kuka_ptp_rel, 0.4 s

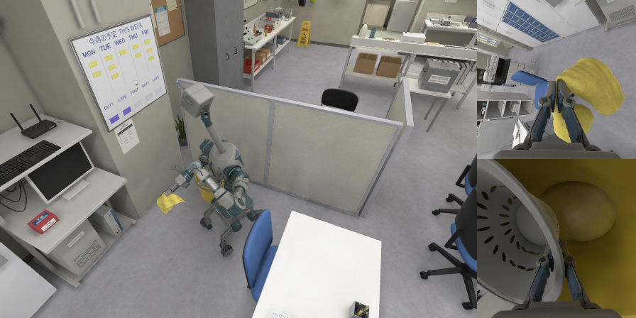R joints -15 3 66 84 -141 93 -72, -14 -491 336, -1 34 -94, -1 -94 -34, 6. L joints 134 50 -66 110 70 -91 -8, 591 222 1128, 86 -6 -50, -47 -46 -75, 2. Torso joints 123. Base. Camera 804 1213 2197, -44 -61 -66, -81 58 -1

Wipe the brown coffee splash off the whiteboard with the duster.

R: PTP_REL {A1 0.02, A2 0.01, A3 -0.03, A4 0.03, A5 -0.05, A6 0.03, A7 0.07}
R: GRIP(0.5)
L: PTP_REL {A1 -0.07, A2 -0.04, A3 -0.06, A4 -0.11, A5 -0.05, A6 0.08, A7 -0.05}
L: GRIP(0.0)
SET_base({forward 12.3, left 7.7, turn_left -7.44})
